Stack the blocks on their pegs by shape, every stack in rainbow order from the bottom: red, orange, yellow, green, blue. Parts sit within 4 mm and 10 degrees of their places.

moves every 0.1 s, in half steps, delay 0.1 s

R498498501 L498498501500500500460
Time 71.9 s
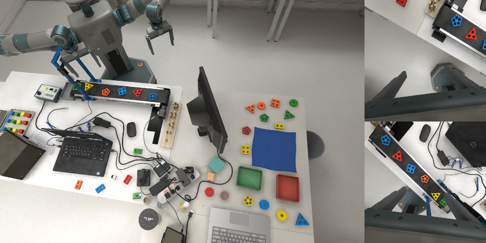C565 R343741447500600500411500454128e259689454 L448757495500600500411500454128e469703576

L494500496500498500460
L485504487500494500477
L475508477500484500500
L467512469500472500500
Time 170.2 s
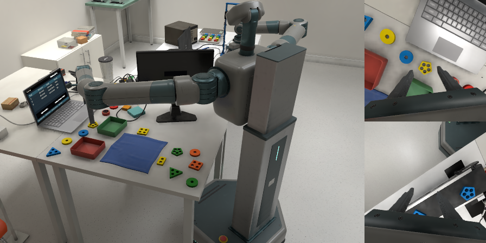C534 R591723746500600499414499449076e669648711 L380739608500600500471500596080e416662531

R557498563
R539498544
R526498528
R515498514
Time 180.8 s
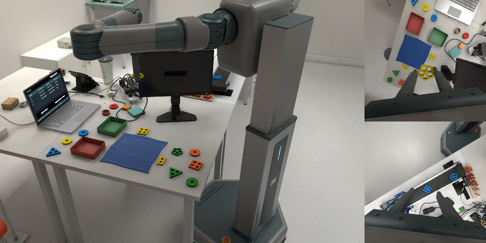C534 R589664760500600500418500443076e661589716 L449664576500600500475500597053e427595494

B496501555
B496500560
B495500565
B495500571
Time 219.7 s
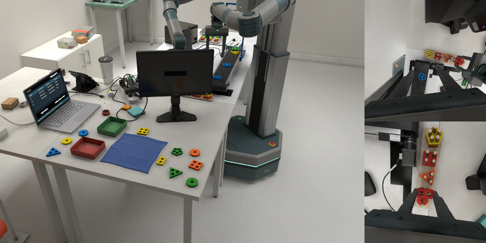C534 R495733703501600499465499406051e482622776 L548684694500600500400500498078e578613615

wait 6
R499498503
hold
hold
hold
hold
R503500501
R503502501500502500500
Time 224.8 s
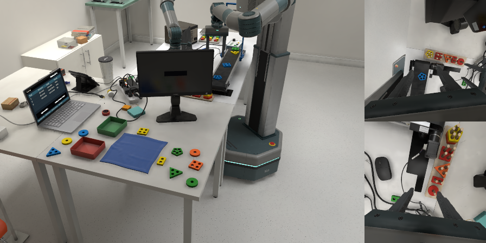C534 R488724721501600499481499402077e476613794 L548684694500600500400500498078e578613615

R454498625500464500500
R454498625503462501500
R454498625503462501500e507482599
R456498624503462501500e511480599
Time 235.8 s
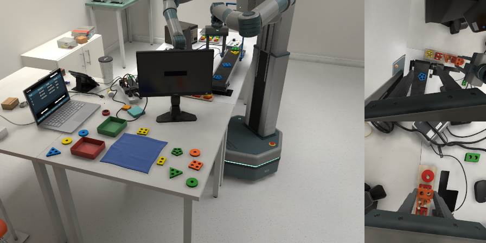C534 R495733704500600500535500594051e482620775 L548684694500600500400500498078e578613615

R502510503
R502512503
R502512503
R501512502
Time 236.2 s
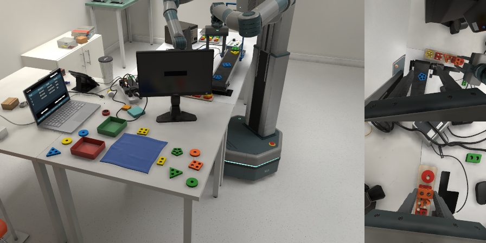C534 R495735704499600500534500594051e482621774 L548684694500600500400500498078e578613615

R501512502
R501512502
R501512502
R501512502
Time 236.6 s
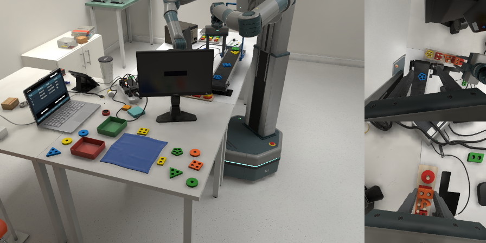C534 R495737704499600500534500594051e483623774 L548684694500600500400500498078e578613615

R501512502
R501512502
R503514501
R503514501
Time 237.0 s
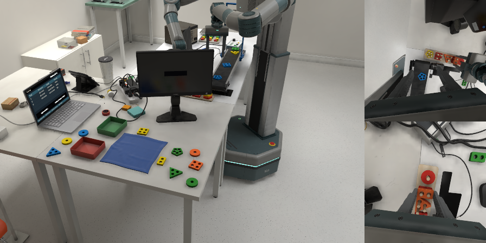C534 R495740704499600500534500594051e483625774 L548684694500600500400500498078e578613615

R501512502
R501510502
R501512502
R501512502
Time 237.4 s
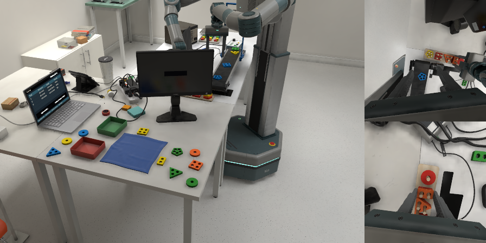C534 R495742704499600500534500594051e484627773 L548684694500600500400500498078e578613615

R501512502500500500510
R503506501500500500508
hold
hold
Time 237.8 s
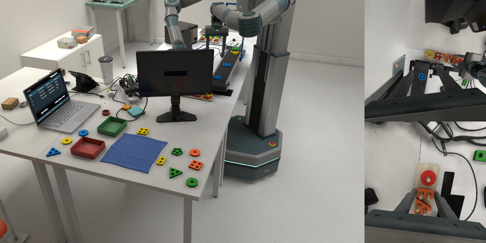C534 R495745704499600500534500594061e485628773 L548684694500600500400500498078e578613615

R501498502
hold
hold
hold
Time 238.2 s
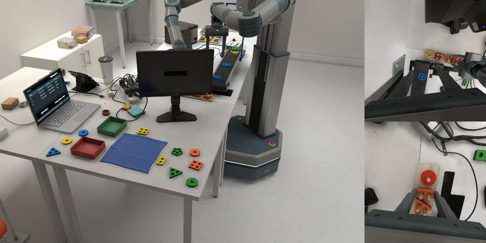C534 R495745704499600500534500594059e485629773 L548684694500600500400500499078e578613615

hold
R501482502 L505498489
R501460502 L510498476500498500500
R501428502 L517498457500496500500
R505404504 L522498447500494500500
R512386514e476418521 L521498445500494500500
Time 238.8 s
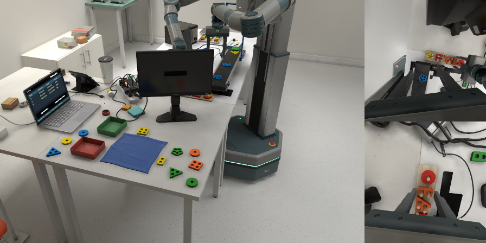C534 R495739704499600500534500594059e483625774 L549684690500600500400500498078e582613613

R521380524500498500518 L519498453500494500500
R532380536 L514496467
R541386547502498499500 L510496479
R546388553502498499500 L505498489498498501500
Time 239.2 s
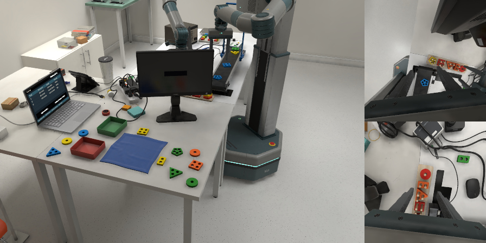C534 R498719707499600499533501594077e479610779 L552684681500600501400500494078e592612607

R548392557502496499500
R549392558
R551392557502496496500e495426542 L501498502
R549396554e499426537
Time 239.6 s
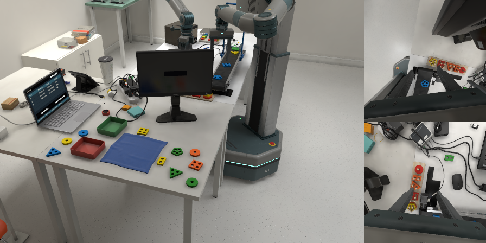C534 R505700716498600499531501595077e476597787 L553684680500600500400500493078e594612606

R545404549
R539418544502498499500
R532434536
R523452528
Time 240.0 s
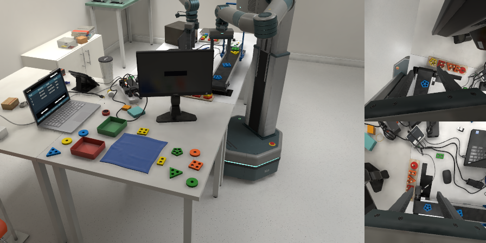C534 R513683725499600500530501595077e476585794 L553684680500600500400500493078e594612606

R515468519
R510484510
hold
hold
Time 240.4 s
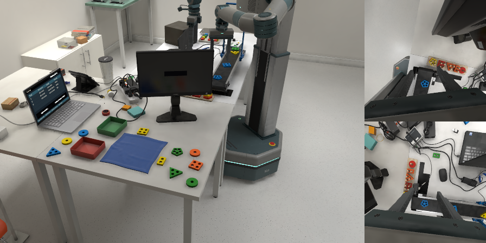C534 R516676728500600500530500595077e476580797 L553683680500600500400500493078e594612606

hold
R501498502 B499501500
B495506498
B487515495
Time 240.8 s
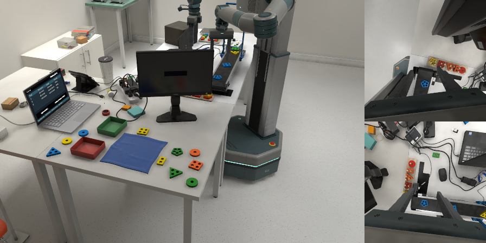C534 R516676728500600500530500595077e476580797 L553684680500600500400500493078e594611606

B477525491
B469534488
B463541486
B460546485
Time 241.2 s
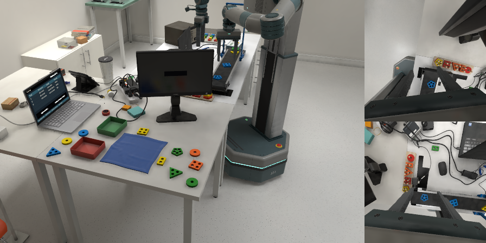C534 R530676727500600500533500595077e490580796 L565683677500600500400500496078e603611602

B459546485
B462544485
B466539487
B472532489
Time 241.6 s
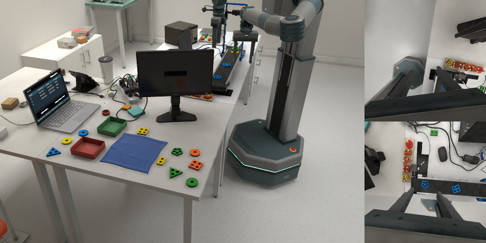C534 R553676721500600500537500593077e515580793 L586683670499600500400499501078e620612595

B480522492
B490511496
B497504499
B501505499
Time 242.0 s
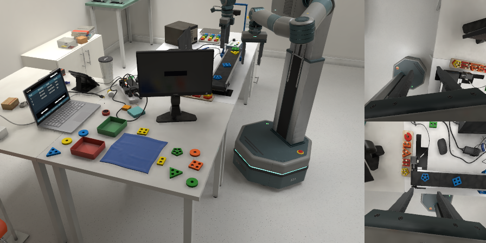C534 R563676719499600500538500592077e529580792 L595683667499600500400499503078e628612590

B503511498
B504518498
B504524497
B505529496
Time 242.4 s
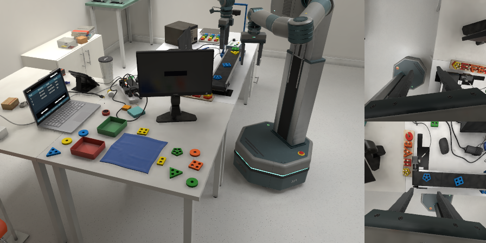C534 R563676715500600500539500592077e530580788 L594683663500600500400500503078e628612586

B506534495
B507539494
B508544493
B509548493
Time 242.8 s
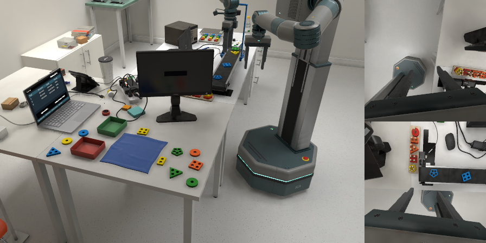C534 R566676701500600500541500591077e534580776 L597683649500600500400500505078e630612573

B510552493
B511557492
B512561491
B512563490
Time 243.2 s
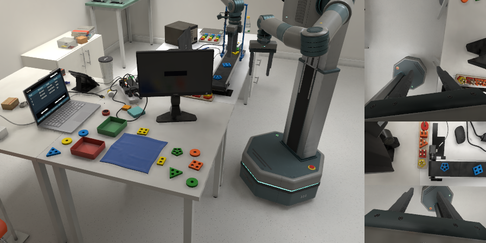C534 R570676681500600500543500590077e540580757 L600683627500600500400500507078e631612552

B512566490
B513568490
B514570490
B514572490
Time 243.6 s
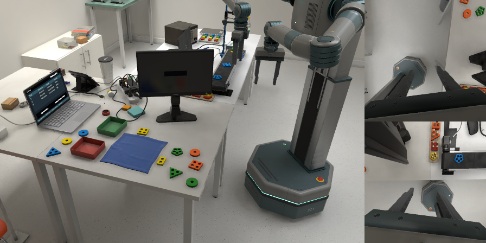C534 R575676655500600500545500589077e546580733 L603683601500600500401500510078e631612525

B514573489
B514574489
B514574489
B514573489
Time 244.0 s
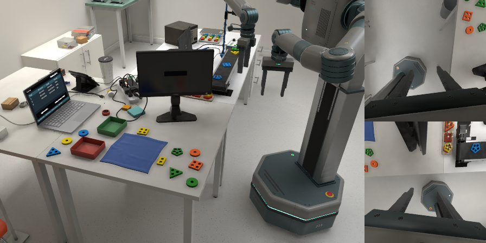C534 R579676627500600500548500588077e553580706 L605684572500600500401500513078e631612495

B514572490
B513571490
B513569490
B513567490
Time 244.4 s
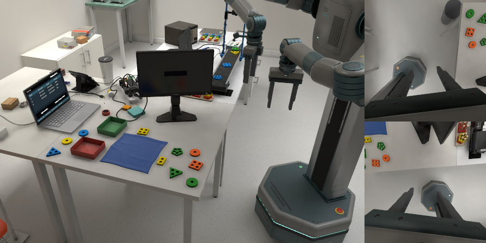C534 R582676599500600500551500586077e558580678 L606684543500600500401500516078e630612465

B512564491
B511561491
B511558491
R502498503 B511554492
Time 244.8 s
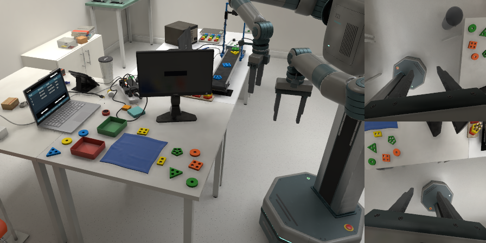C534 R584676574500600500553500585077e563580654 L607684518500600500402500519078e628612439

B510550493
B508545493
B507541494
B507536495
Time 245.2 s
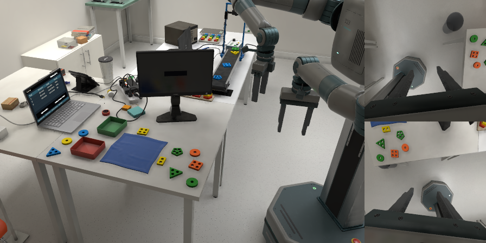C534 R585676555500600501555500583077e565580635 L606684498500600500402500521078e626612419

B506530496
B505525496
B503519497
B502513498
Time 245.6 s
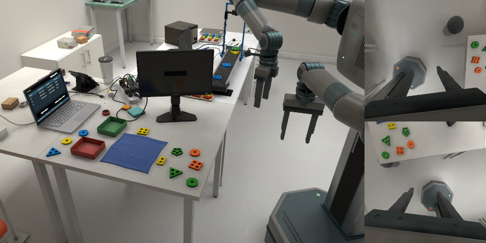C534 R585676544500600500556500583077e567580623 L606684487500600500403500523078e624612406

B501508499
hold
hold
hold
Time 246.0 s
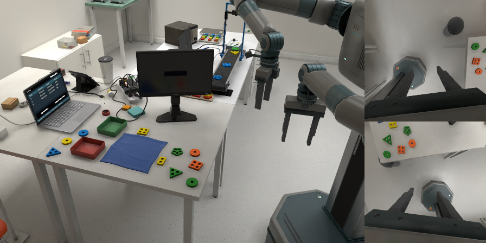C534 R585676542500600500556500583077e567580619 L606683484500600500403500523078e624611402

hold
hold
hold
R503500501 L503500501
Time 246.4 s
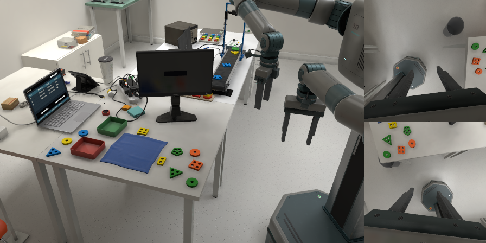C534 R585676542500600500556500583077e567580619 L606684485500600500403500523078e624612402

R501508502e500512500 L501508502e500510500
R501520502e500524500 L501520502e500524500
R501536502e500540500 L501536502e500538500
R503550501e499552498 L503548501e500550500
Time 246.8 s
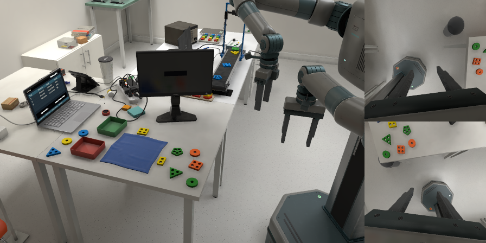C534 R585678542500600500556500583077e567582619 L606686485500600500403500523078e624613402

R503562501e499562498 L503560501e500560500
R503564501e499566498 L503564501e501564502
R503558501e498562501 L503560501e500560500
R503556501e500560500 L501556502e500558500
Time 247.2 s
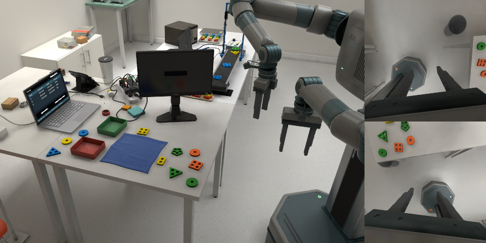C534 R585689542500600500556500583077e567591619 L606697485500600500403500523078e624623402

R502554503e500558500 L501552502e500556500
R502552503e500556500 L501552502e500554500
R501550502e500554500 L503550501e500552500
R503550501e500556500 L503552501e500554500
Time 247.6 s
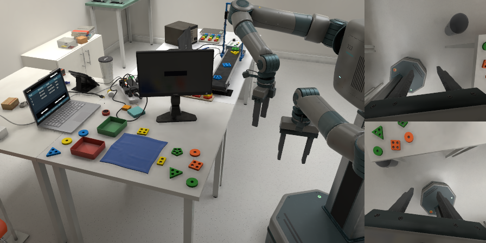C534 R585699542500600500556500583077e567601619 L606706485500600500403500523078e624633402

R503552501e500556500 L503552501e500554500
R503552501e500556500 L501552502e500556500
R501552502e500556500 L501552502e500554500
R501550502e500554500 L501550502e500554500
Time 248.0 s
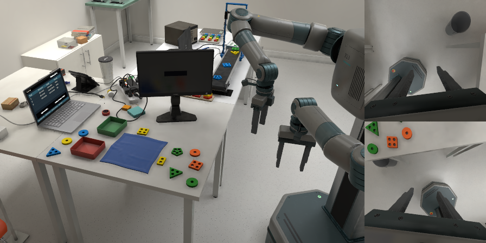C534 R585708542500600500556500583077e567611619 L606716485500600500403500523078e624642402

R501542502e501550502 L503542501e500548500
R503530501e501538502 L503530501e500536500
hold
hold
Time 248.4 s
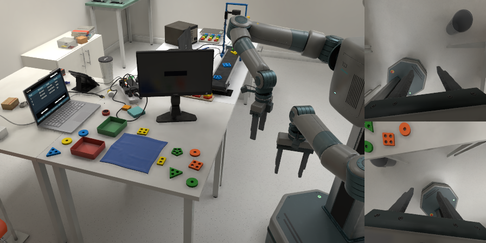C534 R585715542500600500556500583077e567619619 L606723485500600500403500523078e624650402

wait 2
L501500502
hold
R498500501
R483502497
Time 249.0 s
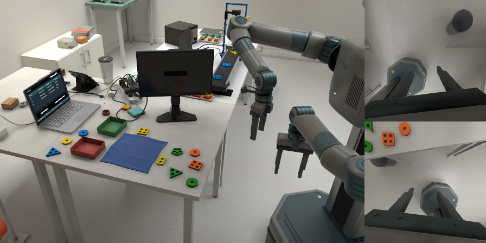C534 R585716542500600500556500583077e567620619 L606723485500600500403500523078e624651402

R463504491
R432508486500498500500
R406512479
R387514475
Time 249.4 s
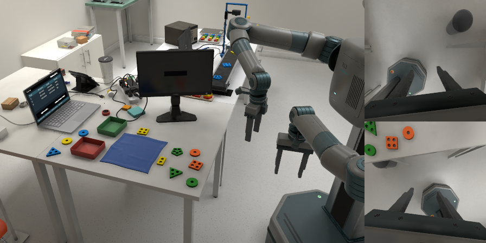C534 R577717540500600500556500583077e567621619 L606723485500600500403500523078e624651402

R376514473498498501500e493520476
R371514474498496501500e492520467
R371514474499496503500
R372514471499496503500
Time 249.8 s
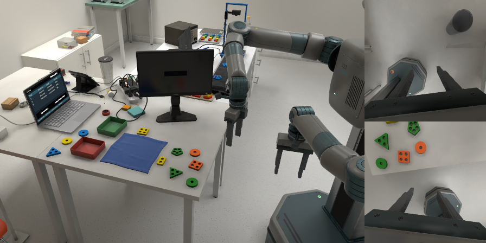C534 R556720535501600500555499584077e566625615 L606723485500600500403500523078e624651402

R370514472499496503500
R370516472499496503500
R374522474499496503500
R389540476
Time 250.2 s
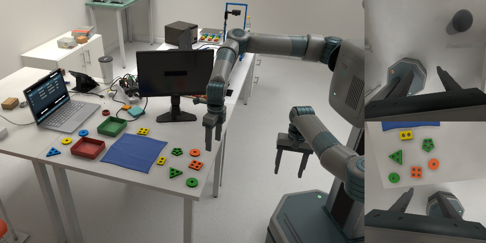C534 R533723530501600500552499585077e564630606 L606723485500600500403500523078e624651402

R412560480499498503500
R443570488499498503500
R469568494
R487552499
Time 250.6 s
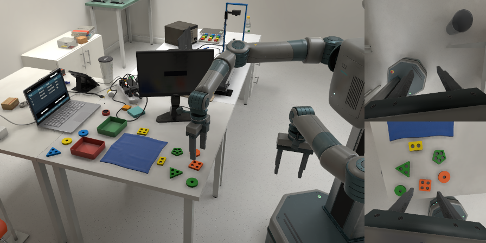C534 R518733526501600500551499586077e564640594 L606723485500600500403500523078e624651402

R497536502
R500518500
hold
hold
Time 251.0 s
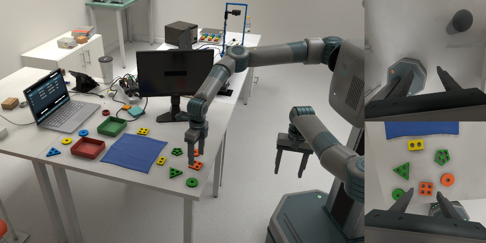C534 R517739526500600500551500586077e564645592 L606723485500600500403500523078e624651402

hold
R501514504500496500500
R500528507500492500500
R500546507500492500500
R501550504498494501500
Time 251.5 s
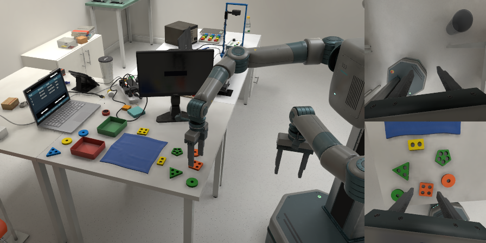C534 R517741526500600500549500587077e564647591 L606723485500600500403500523078e624651402

R502542503
R502528503
R504514502
hold
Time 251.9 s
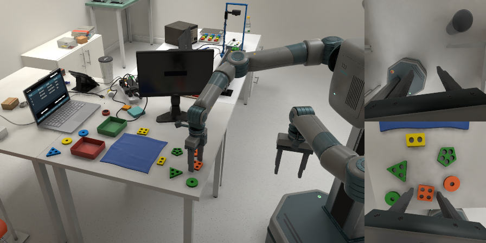C534 R517749527500600500547500588077e565652591 L606723485500600500403500523078e624651402

hold
R501500502500500500460
R501500502500500500460
R501500502500500500460
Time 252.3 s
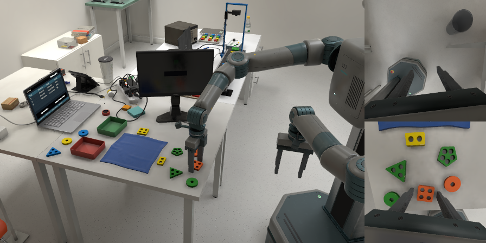C534 R517750527500600500547500588068e565652591 L606723485500600500403500523078e624651402

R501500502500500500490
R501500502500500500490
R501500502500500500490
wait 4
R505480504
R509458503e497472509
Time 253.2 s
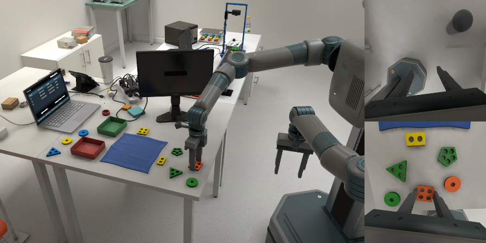C534 R516750527500600500547500588052e565652590 L606723485500600500403500523078e624651402

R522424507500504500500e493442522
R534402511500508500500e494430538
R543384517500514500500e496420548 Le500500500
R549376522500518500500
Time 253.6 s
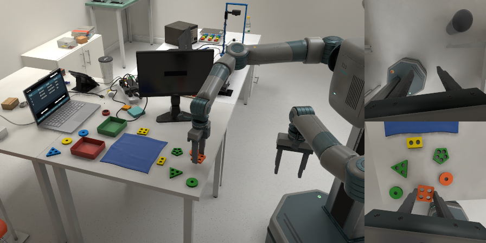C534 R520737528499600500550501587052e564643595 L606723485500600500403500523078e624651402

R550372527501520497500
R553372532501522497500
R553376539501522497500
R553378546501524497500
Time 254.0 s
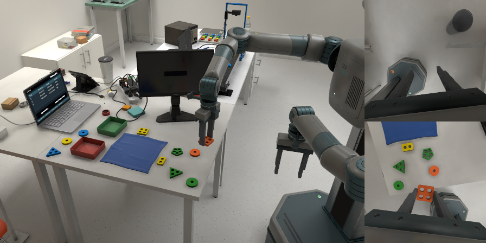C534 R528715532499600500560501580052e564628606 L606723485500600500403500523078e624651402

R552384559501524497500e524426571
R551392572501524497500
R551408589501526497500
R548424603501526497500
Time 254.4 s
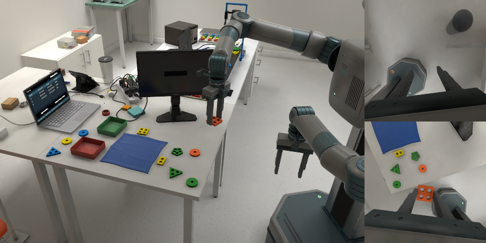C534 R537696543499600500571501571052e568615619 L606723485500600500403500523078e624651402

R545442617502528499500
R542454626502526499500e551476611
R541466632502528499500e557484613
R539470633501528497500
